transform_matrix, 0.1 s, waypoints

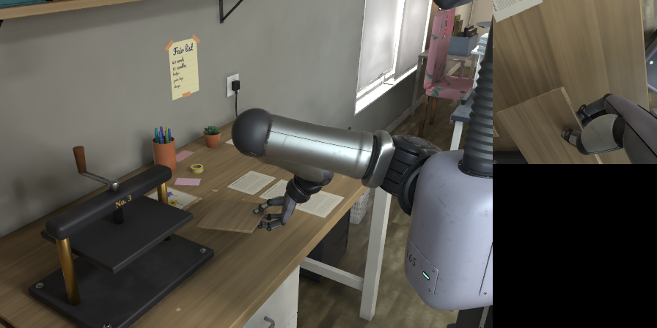R 278 -479 939, 91 -34 -22, -21 8 -97, 1, tips 15 38 103, 19 52 107, 2 52 106, -10 54 103. Camera 497 522 1564, -17 -89 -43, -98 19 -1
matrix: -0.347 -0.210 0.914 0.278 -0.938 0.079 -0.338 -0.479 -0.001 -0.975 -0.224 0.939; gripper: 0.001; thumb: 0.015 0.038 0.103; index: 0.019 0.052 0.107; middle: 0.002 0.052 0.106; ring: -0.010 0.054 0.103

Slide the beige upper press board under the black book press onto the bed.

matrix: -0.430 -0.202 0.880 0.366 -0.903 0.099 -0.418 -0.394 -0.003 -0.974 -0.225 0.939; gripper: 0.000; thumb: 0.015 0.054 0.094; index: 0.018 0.041 0.104; middle: 0.003 0.044 0.103; ring: -0.011 0.055 0.103
